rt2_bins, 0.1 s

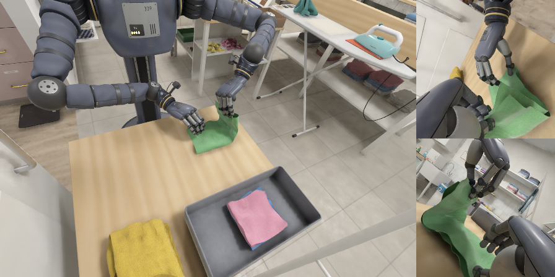R 490 81 829, 55 32 -77, 66 39 64, 30, tips 15 24 124, 21 69 125, 4 69 125, -13 70 121, -28 72 109. L 511 186 903, 41 -2 -91, -4 100 -4, 0, tips 16 -39 122, 21 -49 125, 3 -46 125, -13 -47 122, -28 -49 110. Base. Camera 926 -158 1389, -52 36 -77, 44 89 12

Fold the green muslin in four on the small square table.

0 125 126 131 128 128 128 166 128 128 128 128 128 128 128 128 128 128 128 128 128 128 128 128 123 127 133 128 128 255 128 128 128 128 128 128 128 128 128 128 128 128 128 128 128 128 128 128
